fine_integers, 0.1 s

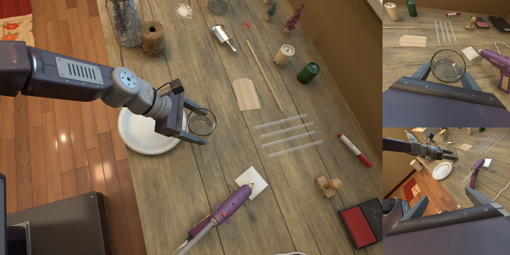R 444 -167 1020, 21 77 -61, 86 -44 -26, 110. L 673 171 868, 70 -24 -67, -33 -94 0, 78. Camera 527 -43 1477, 18 33 -93, 96 -28 9
44405,-16722,101988,-20758,-11015,-7939,11000,67336,17093,86832,27216,-4640,12013,7752

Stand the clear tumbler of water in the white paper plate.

44395,-16732,101991,-20772,-11022,-7958,11000,63137,20051,86756,27216,-4686,11921,6752
